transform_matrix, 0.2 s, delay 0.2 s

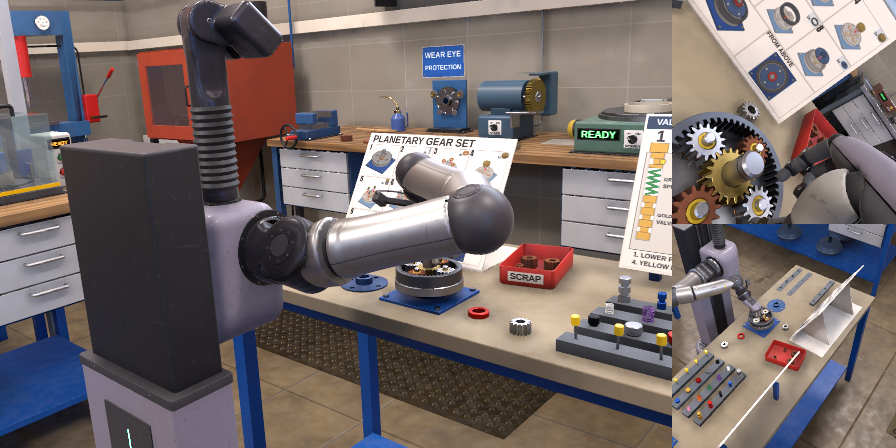R 416 -183 888, -1 -2 -100, 100 3 -1, 25, tips 13 13 105, 12 66 106, 6 37 62, -8 34 55. Base. Camera -599 -863 1268, 71 66 -24, 67 -74 -6
matrix: -0.028 1.000 -0.005 0.416 0.999 0.028 -0.017 -0.183 -0.017 -0.006 -1.000 0.888; gripper: 0.025; thumb: 0.013 0.013 0.105; index: 0.012 0.066 0.106; middle: 0.006 0.037 0.062; ring: -0.008 0.034 0.055
base: 0.000 0.000 0.000

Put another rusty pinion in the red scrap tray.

matrix: -0.180 0.984 0.001 0.423 0.984 0.180 -0.002 -0.176 -0.002 0.001 -1.000 0.928; thumb: 0.013 0.014 0.105
